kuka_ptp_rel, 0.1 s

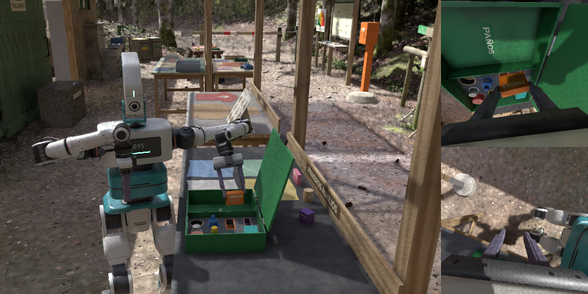R joints 107 28 -80 103 -71 104 -12, 397 -90 197, 0 -1 -100, -100 0 0, 51. L joints 71 98 -57 140 -103 72 36, 408 363 141, 58 1 -82, 14 98 11, 76. Torso joints 270. Base. Camera 1885 -218 903, -89 31 -33, 33 94 1

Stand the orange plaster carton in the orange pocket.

L: PTP_REL {A1 -0.18, A2 -4.01, A3 0.41, A4 -0.34, A5 -2.93, A6 4.58, A7 5.64}
L: GRIP(74.1)
